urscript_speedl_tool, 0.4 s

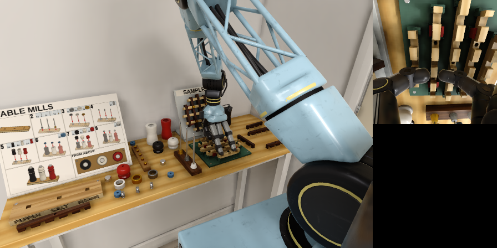R 112 510 862, 0 100 -6, 44 -5 -90, 14, tips 0 -21 158, 30 120 161, 0 17 161, -30 116 165. Base. Camera 547, 0 44 90, 100 1 0

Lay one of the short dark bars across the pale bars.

speedl(in_tool([0.105, 0.029, -0.040, -0.01, 0.01, 0.00]), a=5)
rq_move(233)
set_thumb([0.000, 0.010, -0.004])
set_index([0.000, 0.010, -0.007])
set_middle([0.000, 0.000, 0.000])
set_ring([0.000, 0.003, -0.003])
set_base([0.000, 0.000, 0.000])
